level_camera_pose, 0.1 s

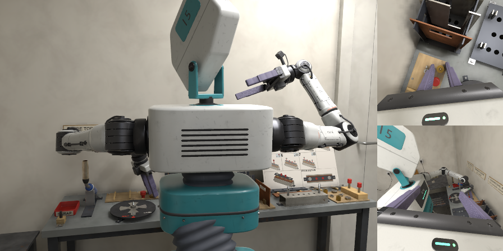R 211 -14 1072, -92 31 -22, -10 36 93, 128. L -167 460 1258, 27 94 21, 63 0 -78, 35. Base. Camera 485, 0 11 99, 100 0 0
R553496518408531478490536593128 L458615565527594521563500422035 B500500500

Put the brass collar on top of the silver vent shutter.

L458616565527594522563500422035
